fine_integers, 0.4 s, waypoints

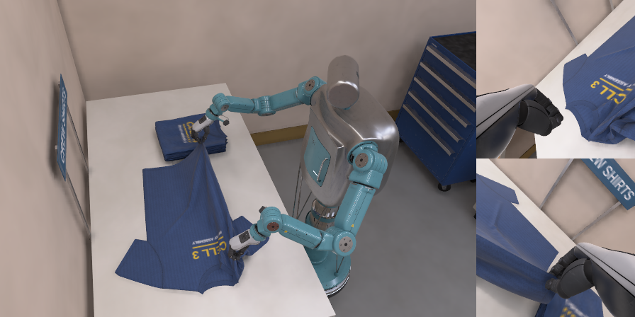R 573 -320 979, -1 0 -100, 100 2 -1, 0, tips 16 38 124, 21 53 126, 3 52 124. L 563 333 982, 0 0 -100, -100 -2 0, 0, tips 12 -50 120, 19 -54 125, 4 -53 125. Base. Camera 824 1093 2258, -21 -68 -70, -96 26 4
57346,-31968,97876,-21988,-22395,124,0,1556,3794,12387,2081,5282,12573,344,5176,12373,56347,33279,98198,22381,-22033,-65,0,1233,-5019,12045,1897,-5361,12482,385,-5302,12453,0,0,0

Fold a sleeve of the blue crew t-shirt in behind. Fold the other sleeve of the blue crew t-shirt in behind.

57075,-32014,96423,-21981,-22398,123,0,1907,6800,10962,1924,3171,11562,479,4462,11986,56178,33203,97205,22414,-22058,-14,0,1878,-6921,11037,1983,-3489,11572,427,-4494,12035,19,19,2
